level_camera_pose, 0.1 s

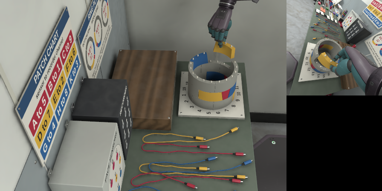R 250 921 1184, 2 100 -5, -54 -3 -84, 4, tips 15 35 124, 16 61 125, 7 45 63, -10 43 56, -22 42 51. Base. Camera 1064, -5 71 70, 100 7 0
R563730546502600495446497416004t500500500i500500500m500500500r500500500l500500500 B500500500

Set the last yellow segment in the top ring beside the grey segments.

R562733546501600493446494416000t501511497i501489496
